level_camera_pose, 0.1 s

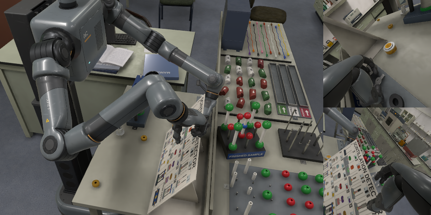R 95 639 602, 0 100 0, 88 0 48, 59, tips 16 9 124, 27 84 125, 6 84 125, -13 41 66. L 205 948 981, 0 100 0, 49 0 87, 14, tips 17 -25 107, 26 -68 109, 6 -44 75, -13 -40 67. Base. Camera 958, 1 66 75, 100 -2 0
R524660400500600500588500548059t500500500i500500500m500500500r500500500 L551737495500600500549500587014t500500500i500500500m500500500r500500500 B500500500

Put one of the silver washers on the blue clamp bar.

Rt500499500 L551737495500600500549500587010t500496500i500504500m500501500r500500499
